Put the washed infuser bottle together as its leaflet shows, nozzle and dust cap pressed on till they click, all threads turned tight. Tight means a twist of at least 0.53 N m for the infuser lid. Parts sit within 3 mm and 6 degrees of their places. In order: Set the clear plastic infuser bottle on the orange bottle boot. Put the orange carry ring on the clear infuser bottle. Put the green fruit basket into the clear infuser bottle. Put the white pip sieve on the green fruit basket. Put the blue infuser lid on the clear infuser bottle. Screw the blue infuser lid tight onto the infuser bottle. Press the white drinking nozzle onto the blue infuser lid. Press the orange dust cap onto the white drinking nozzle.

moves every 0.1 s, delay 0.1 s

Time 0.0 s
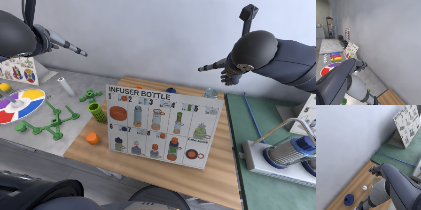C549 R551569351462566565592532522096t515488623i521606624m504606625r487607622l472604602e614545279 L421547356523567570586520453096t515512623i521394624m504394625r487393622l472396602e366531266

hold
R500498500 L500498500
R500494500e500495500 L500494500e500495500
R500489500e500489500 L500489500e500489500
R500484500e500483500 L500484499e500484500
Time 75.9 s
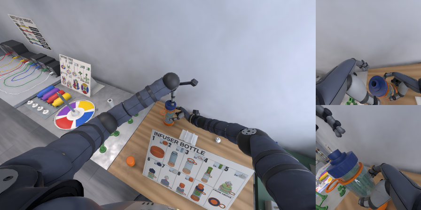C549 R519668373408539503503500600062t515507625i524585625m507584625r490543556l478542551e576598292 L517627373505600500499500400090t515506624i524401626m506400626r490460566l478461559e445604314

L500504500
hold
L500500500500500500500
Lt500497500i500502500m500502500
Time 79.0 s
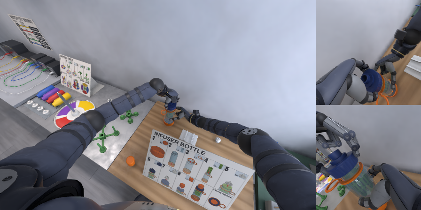C549 R519668373408539503503500600062t515507624i524585625m507584625r490543556l478542551e577598292 L517641373499600500419500442062t516491624i524414626m506413625r490458557l478459551e432602314

L500500501499545500500
L500500501499546500500
L501500500499546500500
L501500500500543500500t498482498r500499499
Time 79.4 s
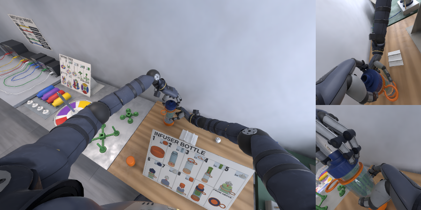C549 R519668373408539503503500600062t515507624i524585625m507584625r490543556l478542551e577598292 L517641373500600500400500507062t516491624i524414626m506413625r490458556l478458551e438595319

L501500500500537500500
L500500499499525500500
L500500499499511501500
L500500499500503501500
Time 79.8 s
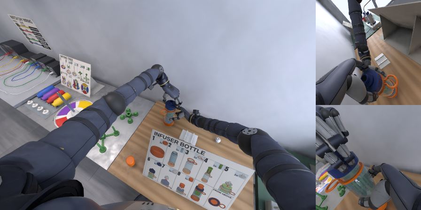C549 R519668373408539503503500600062t515507624i524585625m507584625r490543556l478542551e577598292 L517641373500600500414501550062t516491624i524414626m506413625r490457556l478458551e455585323

hold
Li500508500m500509499
Lt499492500i500504500m500504500
L501500500500499500500t500501500i500499500m500499500
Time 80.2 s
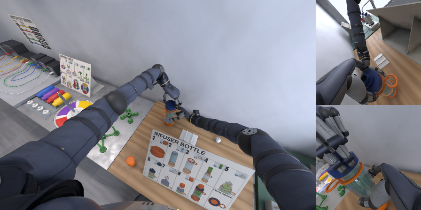C549 R520668373408539503503500600062t515507624i524585625m507584625r490543556l478542551e577598292 L517641373500600500414500551062t515491624i524414626m506413625r490457556l478458551e457585323

L500500499500495500500t500502500i500498500m500498500
L500500499500490500500t500502500i500497500m500497500
L500500500500481500500t500503500i500496500m500496500
L500500500500471500500t500507500i500494500m500495500r500502502l500501502
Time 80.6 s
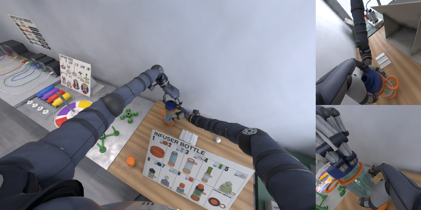C549 R519668373408539503503500600062t515507624i525584625m507584625r490543556l478542551e577598292 L517641373500600500409500541069t515495624i524411626m506411626r490457556l478458551e453587323

L499500500500462500500i500496500r500501503l500501503
L499500500500457500500r500502507l501502506
L500500499500455499500t500501500l500501504
L501500499500455499500t500499500l500500502
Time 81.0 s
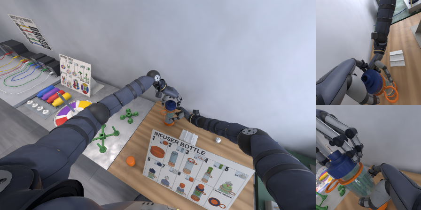C549 R519668373408539503503500600062t515507624i524584625m507584625r490543556l478542551e577598292 L517641373499600500401499483079t515501624i524407626m506407626r490459561l478460555e437596319

L501500499500455500500r500500502l500500502
L501500500500454500500r500500502
L501500500500454500500r500500502
L501500500500453500500r500500502l501500502
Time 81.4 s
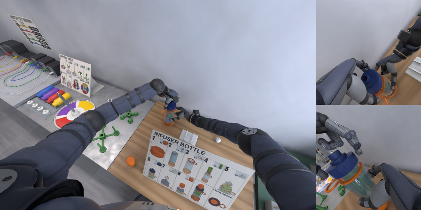C549 R519668373408539503503500600062t515507624i524584625m507584625r490543556l478542551e577598292 L517642372500600499435499424078t515500624i524407626m506407626r490460564l478460558e432602314

L501500500500451500500
L501500500500450501500r500500501
L500500500500450501500l500501501
L500501500500451501500
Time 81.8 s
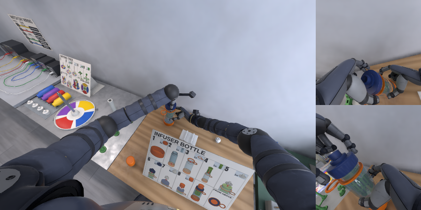C549 R519668373408539503503500600062t515507624i524584625m507584625r490543556l478542551e577598292 L517641373501600500503500400078t515500624i524407626m506407626r490460566l479460559e444607311

L500501499499454502500e547491498
L500500499499462502500e537483504
Rt503544490 L500500499499472501500e525482506
L500500499499486501500
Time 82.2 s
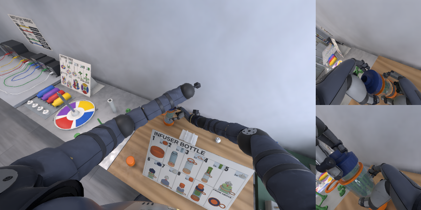C549 R519668373408539503503500600062t515507624i524584625m507584625r490543556l478542551e577598292 L517641373501600500561500421078t515500624i524407626m506407626r490460566l478461560e462604311

L499500500500496501500
hold
hold
L500500500500501500500t500495500i500504500m500505500e497498503
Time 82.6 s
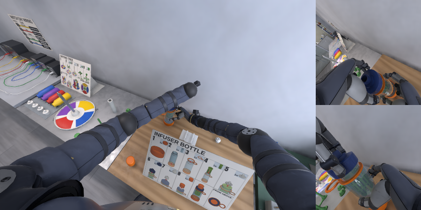C549 R519668373408539503503500600062t515507624i524584625m507584625r490543556l478542551e577598292 L517641373500600500567500426078t515500624i524407626m506407626r490460566l478461560e465602311

L500500500500502500500e494497504
L500500500499503500500t500495500i500504500m500505500e495496504
Lt500495500i500504500m500505500e497497503
L500500500500502500500t500495500i500504500m500505500
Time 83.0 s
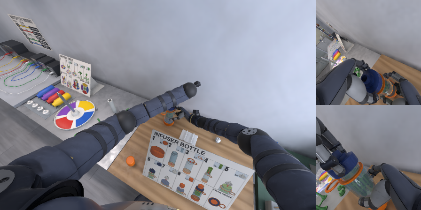C549 R519668373408539503503500600062t515507624i524584625m507584625r490543556l478542551e577598292 L517642373500600500565500424068t515495624i524411626m506412626r490460566l478461560e464601313

L500500500500503500500t500495500i500504500m500501500
L500500499500508500500t500501500i500499500
L500501499500515500500t500494500i500502500m500503499l500500499
L500501500500526500500t499487500i499506500m500507499r500500497l501500497
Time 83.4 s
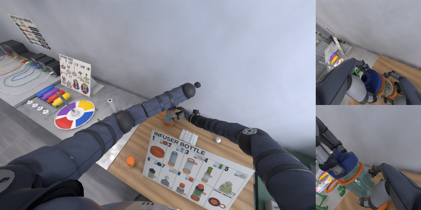C549 R519668373408539503503500600062t515507624i524584625m507584625r490543556l478542551e577598292 L517641372500600500557500418066t516493624i524412626m506413626r490460566l478461560e461601313

L500501500500535500500t500481499i499510500m500509499e463502505
L499500500500542500500r500500497l501499497
L499500500499546499500i500510500m501510499r500500497l501499497
L500501500499547499500m501509499
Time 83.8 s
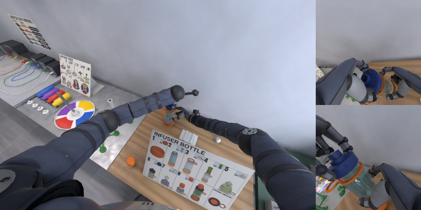C549 R519668373408539503503500600062t515507624i524584625m507584625r490543556l478542551e577598292 L517642373499600500505500400063t516491625i523414626m505414625r490460563l479461556e447602315

L501500500500547499500r500500497l500500498
L501500500500547499500t499482499r500500497l500500498
L500501500499547499500
L500501500499545500500t500482498r500499497l500499498
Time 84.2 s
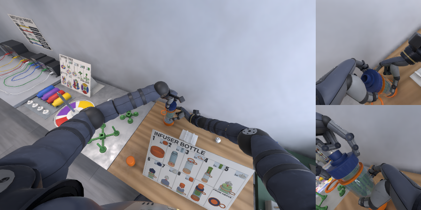C549 R520668373408539503503500600062t515507624i524584625m507584625r490543556l478542551e577598292 L517642372499600500438499422063t515492625i524414626m506414625r490460559l479460554e432599316

L499500500500543500500
L500500500500543499500
Rt504544490 L501500500499544499500r500499499l500499499
L501500500500545500500
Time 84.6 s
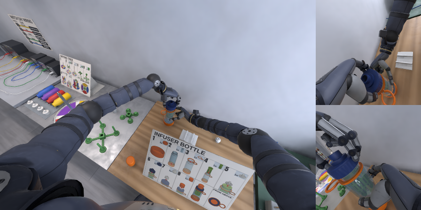C549 R519668373408539503503500600062t515507624i524584625m507584625r490543556l478542551e577598292 L517642373499600500403499476062t515492624i524414626m506414625r490459557l478459552e431594319

L501500500500546500500
L501500500500543500500r499498499
L501500500500537500500
L500499499500525500500
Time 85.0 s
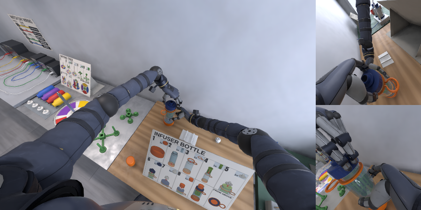C549 R519668373408539503503500600062t516507624i524584625m507584625r490543556l478542551e577598292 L517642373500600500408500540063t515492624i524414626m506415625r490458556l478459551e448587323

L500499498500512500500
hold
hold
hold
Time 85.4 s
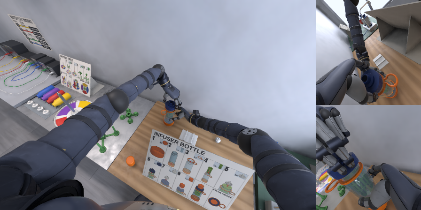C549 R519668373408539503503500600062t516507624i525584625m507584625r490543556l478542551e577598292 L517642372500600500416500555063t515492624i524415626m506415625r490457556l478458551e459582323

L500499500500499500500t500490500i499504500m500504500
L501499500500497500500t501500500i500500501m500501500
L500500500500493500500t500502500i500499500m500499500
L499500500500487500500t500503500i500497500m500497500
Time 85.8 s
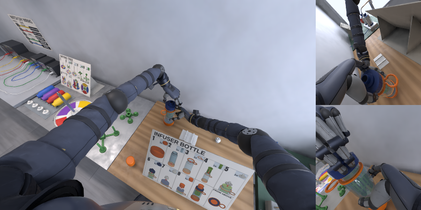C549 R519668373408539503503500600062t516507624i525584625m507584625r490543556l478542551e577598292 L517642373500600500414500552065t515494624i524414626m506414626r490457556l478458551e457583323

L499501500500477500500t501503500i500496500m500496500e463514499
L499501500500467500500t501505500i500494500m500493500r500501502l500501502
L499500499500461500500r501503503l500501504
L500499499500458499500r500501505l500501503
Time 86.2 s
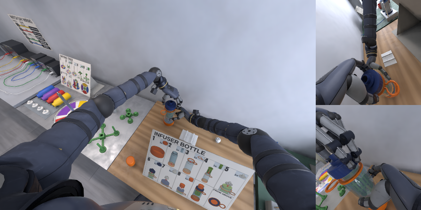C549 R519668373408539503503500600062t516507624i525584625m507584625r490543556l478542551e577598292 L517642373499600500401499514075t515498624i524409626m506408626r490458557l478459552e443588322

L500500499500457499500t500501500i500499499r500501503l501501505
L501500499500458500500r500500502e480510492
L501500499500458500500r500499504l501501504
L501500499500458499500r500499504
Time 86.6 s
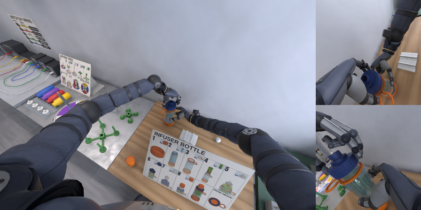C549 R519668373408539503503500600062t516507624i524584625m507584625r490543556l478542551e577598292 L517642372499600500412499452079t515500624i524407625m506407626r490459561l478460557e430593319

L500500500500457500500t500499500r500500502
L500500500500455500500r500501501
L501499501500453500500r500501501
L501500500500451501500
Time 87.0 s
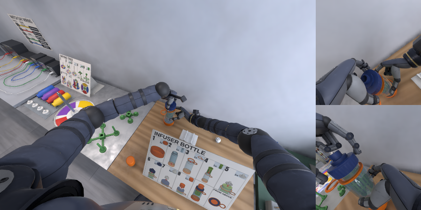C549 R519668373408539503503500600062t516507624i524584625m507584625r490543556l478542551e577598292 L517642372501600499461500408078t515500624i524407625m506407626r490459564l479461559e432598317

L500500500500451501500r500501501e542505498
L500501500500451501500
L500500500499454501500r500500501
L500501499499462501500
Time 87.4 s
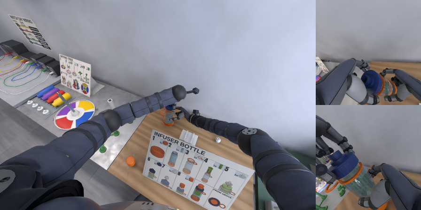C549 R519668373408539503503500600062t516507624i524584625m507584625r490543556l478542551e577598292 L517642373501600500532500405078t515500624i524407625m506407626r490460566l479461559e449602315

L500501499499472502500
L500500498499486502500
L500499499500496501500
L499500500
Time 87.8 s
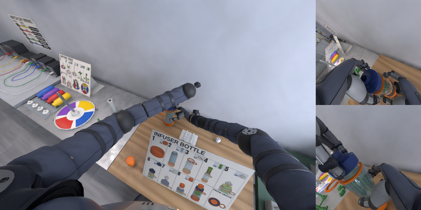C549 R519668373408539503503500600062t516507624i524584625m507584625r490543556l478542551e577598292 L517642372500600500562500421078t515500624i524407625m506407626r490460566l479461559e462600313

hold
Lt500494500i499506500m500505499
L500500500500502500500
Li500506500m500505500
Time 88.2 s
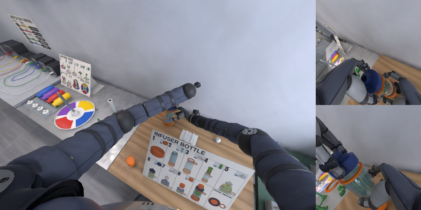C549 R519668373408539503503500600062t516507624i524584625m507584625r490543556l478542551e577598292 L517642372500600500562500421072t515497624i524410625m506409625r490460566l479461559e462600313

L499500500500502500500t500495500i500506500m500505500
L500500499499502500500t500495500i500501500m500505500
L500500499499502500500t499500500m500505500
L500500500500504500500t499495500i500504500m500502500r500500499
